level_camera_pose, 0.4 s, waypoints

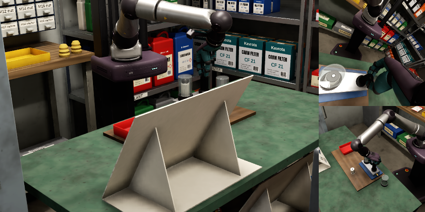R 153 492 1725, 0 100 0, -30 0 95, 19, tips 15 29 124, 25 62 126, 7 63 126, -10 43 56, -22 42 51. Base. Camera 629, -1 34 94, 100 3 0
R538623681500600500470500595019t500500500i500500500m500500500r500500500l500500500 B500500500

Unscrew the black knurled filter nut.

R538623681500600500481500598037t500491500i500511499m500511499r500498502l500499503
